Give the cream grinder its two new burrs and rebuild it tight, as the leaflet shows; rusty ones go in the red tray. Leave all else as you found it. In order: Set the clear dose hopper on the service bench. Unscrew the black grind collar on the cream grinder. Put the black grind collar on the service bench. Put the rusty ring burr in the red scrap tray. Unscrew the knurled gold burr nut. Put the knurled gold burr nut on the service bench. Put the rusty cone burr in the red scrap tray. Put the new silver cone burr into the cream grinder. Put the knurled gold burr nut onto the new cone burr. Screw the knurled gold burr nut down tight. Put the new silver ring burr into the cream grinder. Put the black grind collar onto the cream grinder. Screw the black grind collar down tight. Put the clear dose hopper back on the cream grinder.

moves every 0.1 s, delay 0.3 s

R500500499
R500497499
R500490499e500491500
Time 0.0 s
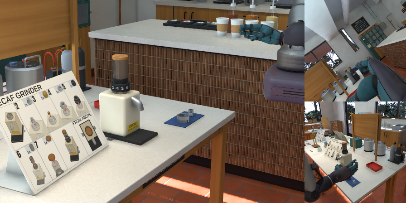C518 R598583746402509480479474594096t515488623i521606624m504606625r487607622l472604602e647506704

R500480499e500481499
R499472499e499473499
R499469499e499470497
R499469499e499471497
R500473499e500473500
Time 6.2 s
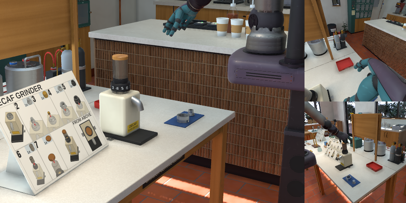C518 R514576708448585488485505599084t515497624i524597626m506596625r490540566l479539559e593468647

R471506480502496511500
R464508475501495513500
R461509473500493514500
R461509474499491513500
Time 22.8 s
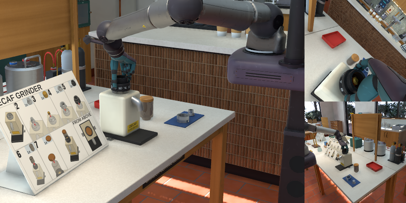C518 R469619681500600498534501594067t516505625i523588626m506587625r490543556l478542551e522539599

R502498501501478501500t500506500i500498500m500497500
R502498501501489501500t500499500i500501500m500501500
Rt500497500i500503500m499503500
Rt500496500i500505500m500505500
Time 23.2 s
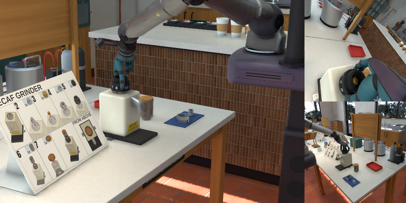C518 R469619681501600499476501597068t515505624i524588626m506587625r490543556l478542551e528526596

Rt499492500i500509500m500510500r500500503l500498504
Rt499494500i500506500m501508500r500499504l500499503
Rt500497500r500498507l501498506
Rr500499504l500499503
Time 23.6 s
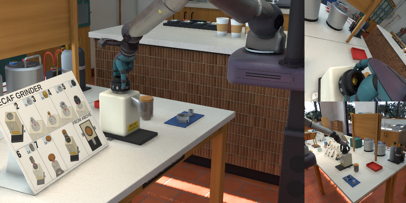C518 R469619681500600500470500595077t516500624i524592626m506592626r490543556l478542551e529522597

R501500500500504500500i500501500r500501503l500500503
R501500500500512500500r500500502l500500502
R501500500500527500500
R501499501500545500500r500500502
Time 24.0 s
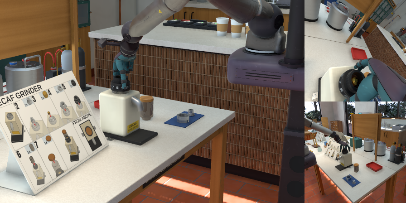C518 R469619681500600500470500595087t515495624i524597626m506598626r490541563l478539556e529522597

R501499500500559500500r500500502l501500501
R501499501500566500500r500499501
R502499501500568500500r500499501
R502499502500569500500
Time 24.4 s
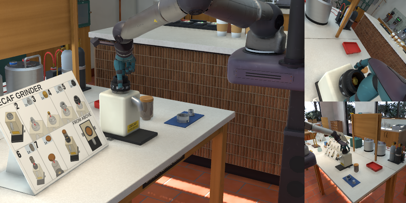C518 R469619681500600500505500600088t515495624i524598626m506598626r490541565l478539558e528532593

R502499501500569500500
R502499501500569500500
R502500501499568500500
R503499502499568500500e479494568
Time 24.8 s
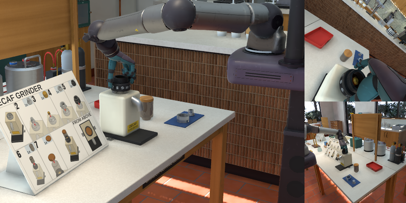C518 R468619681499600500575500566088t515495624i524598626m506598625r490540566l479539559e518546603

R503499502498569500500e487479568
R502498501499569501500e492468565
R501497501499569501500
R500497500499569501500
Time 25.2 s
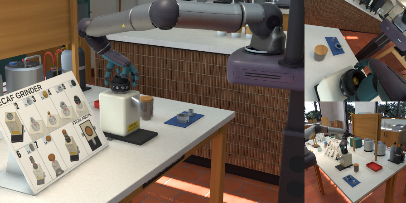C518 R469620681500600502600500491088t515495624i524598626m506598625r490540566l479539559e509548624

R501498500499569501500
R501498500499569502500
R501498500499569502500
R501499501500569502500
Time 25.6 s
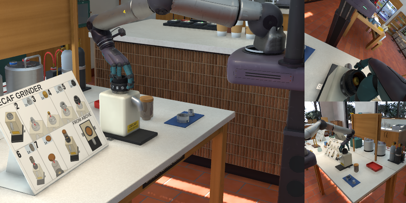C518 R469619681501600501562500422088t515495624i524598626m506598625r490540566l479539559e507538641

R501499501500569501500
R502499501500569501500
R502498501500568501500
R502498501500568501500e517474464
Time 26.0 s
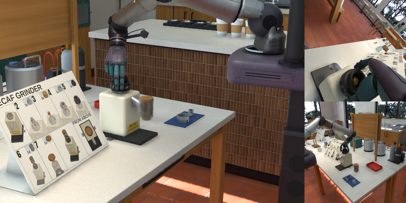C518 R469619681500600501486501401088t515495624i524598626m506598625r490540566l479539559e509529643

R502499501500568501500
R502499501501569501500
R503499501501561501500e521487455
R503498500501547500500
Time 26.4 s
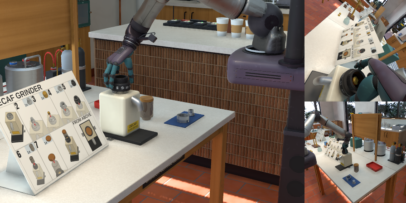C518 R468619681501600500418500442088t515495624i524598626m506598625r490540566l479539559e514519635

R502499501501530500500t500512500i500490500m500489500
R501499501501516500500
Rt500511500i500491500m500488500
Rt500499500i500503500m500501500
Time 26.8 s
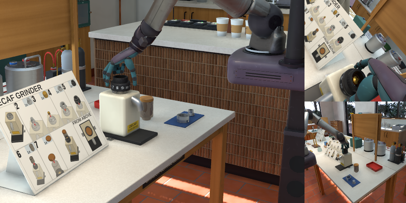C518 R469619681500600499400500506087t515496624i524598626m506598626r490540566l479539559e521513620

Rt500507500i499499500m500497499r500500499
Rt500516500i499493500m500493499r500500497l500500498
R501499500t501522498i499489500m499488498
Rr500500497l501500497
Rt501522498i499489500m500487499r500500497
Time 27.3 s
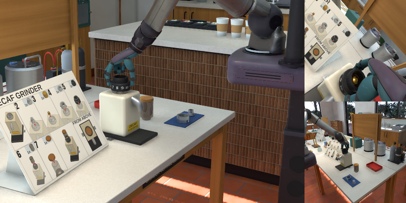C518 R469619681500600500401500515071t515505625i524591626m507590625r490540566l479539559e523512617

Rr500500497l501500498
R501499500500498500500r500500497l500500498
R501499500500491500500r500500497l500500498
R501498500500482500500
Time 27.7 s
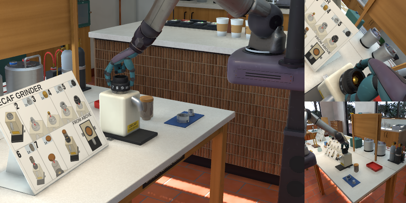C518 R469619681500600500401500515067t515507625i523590626m506589625r490540562l479540556e523512617

R501499500500464500500r500501498l500501498e486508525
R501499500499448500500
R501499500499437500500
R502499500499433500500i500490500r499501499l500501499e479522545
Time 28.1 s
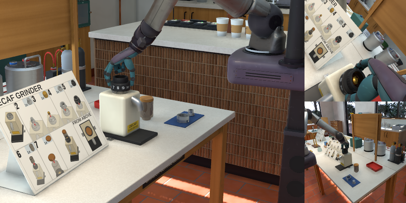C518 R469619681501600500400501502067t515507625i523589626m506589625r491540559l479540553e522513619

R502499500499432500500
R502499500499432499500
R502499500499432499500m500489498r500501499
R503499500499432499500
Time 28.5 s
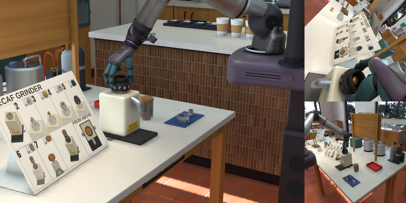C518 R468619681500600501424501435067t515506625i523589626m506588625r490541557l479541552e515517632

R503499500499432499500e488532515
R503499501499432499500
R502499501500432499500
R502499501500432499500
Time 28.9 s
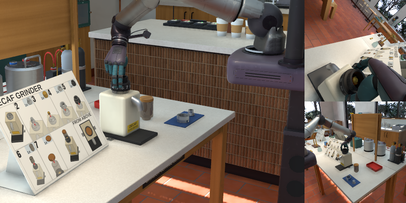C518 R468619681499600501495501400067t514506625i524589626m506588625r490542556l478541551e510526643

R502499501500433499500
R502499501500433499500
R502499501500432499500
R502499501500432499500
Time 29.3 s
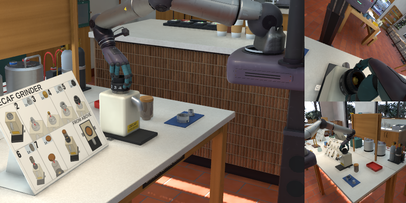C518 R468619681499600500569501428067t514506624i523589626m506588625r490542556l478541551e507536643

R502499501500431499500
R502499501500432499500e519501436
R502499501501431499500e525508428
R502499501501432499500e531514426
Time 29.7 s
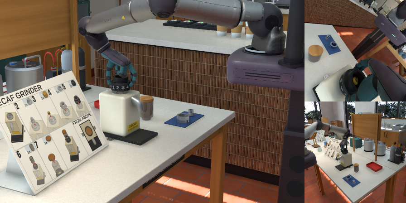C518 R468619680499600500600501499067t514506624i524588626m506588625r490542556l478541551e508539631

R502498501501431500500t504523498r500501499e535506433
R501498502501431500500
R501498502501431500500
R501499501501434500500
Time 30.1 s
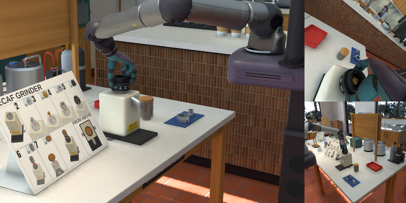C518 R469619680500600499569501572067t515506624i524588626m506588625r490542556l478541551e516540608

R501498501502446500500e518460496
R501498501502461501500t501518499i499494500m500493499
R500498501502478501500t499506500i500498500m500498500
R500498501501489501500t499499500i500501500m500501500e503491502
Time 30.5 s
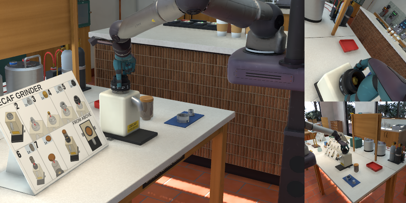C518 R469619681500600498497502600067t516506624i524588626m506587625r490543556l478541551e526532595

Rt499497500i500503500m500503500
Rt500496500i500505500m500505500
R502499500500500500500t499491500i500508500m500510500r500498504l500499502
Rt499493500m500508500r500499504l500498505
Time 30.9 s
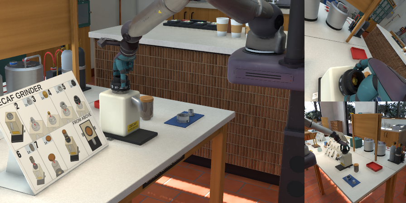C518 R469619681500600500470500595071t516503624i523589626m506588625r490543556l478541551e529523597

Rt499497500m501504500r500498507l500499504
hold
R501499501500504500500t500501500r500500503l500500502
R501499501500512500500r500500502
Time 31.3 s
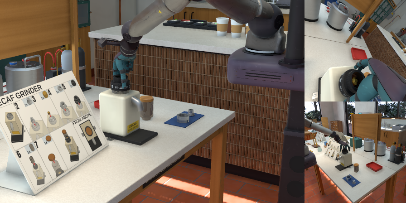C518 R469619681500600500470500595088t515495624i524597626m506598625r490541560l478540555e529523596

R501500500500527500500r500500502l500500502
R501500500500545500500
R501500500500559500500r500500502l501500502
R501499501500566500500r500500501
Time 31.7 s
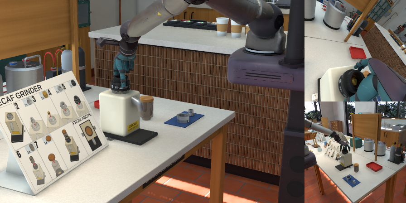C518 R469619681500600500477500597087t515496624i524598626m507598625r490541564l478540557e529525595

R502499501500568500500
R502499502500569500500l500499501
R503500501500569500500
R502499501500569500500
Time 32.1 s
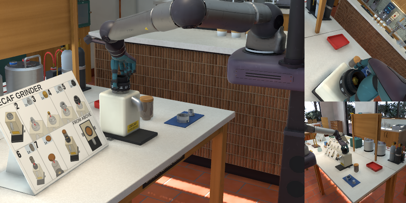C518 R468619680500600500543500590087t515496624i523598626m507598625r490540566l479540559e524542595

R502499501499569500500
R502499502499569500500e480490569
R503499502498568500500e486478568
R502498501498568501500e492467565
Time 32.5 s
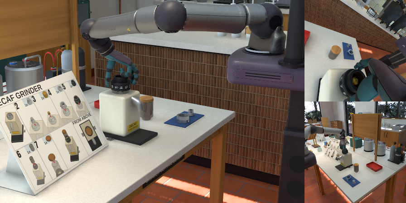C518 R468619680499600501595500531087t515496624i523598626m507598625r490540566l479539560e512548612

R501497501499569501500e499463556
R501497500499569501500
R501498500499569501500e506468529
R501499500499569501500
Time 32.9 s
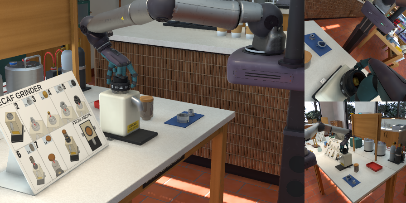C518 R469619681500600501588500453087t515496624i523598626m507598625r490540566l479539560e507543634

R501499500499569502500
R501498500500569502500
R501498500500569501500
R501498501500569501500
